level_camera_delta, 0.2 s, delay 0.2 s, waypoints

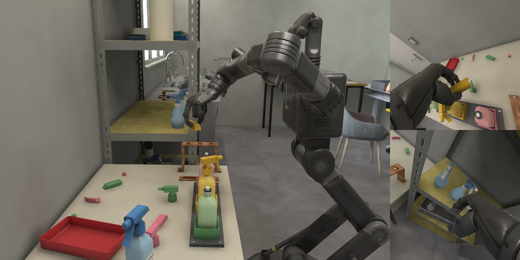R 125 262 1675, -1 100 0, -100 -1 3, 31, tips 15 24 124, 24 69 126, 6 70 125, -10 40 66, -21 39 59. L -3 283 1142, -15 99 -2, 86 14 48, 19, tips 15 -29 124, 25 -63 126, 6 -63 125, -10 -42 56, -22 -42 51. Base. Camera 564, 0 26 97, 100 0 0

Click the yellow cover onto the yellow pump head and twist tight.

R500501504500498500501t500500500i500500500m500500500r500500500l500500500 L500500504500500500485t504471489i497516495m499512495r500500500l501500500 B500513500
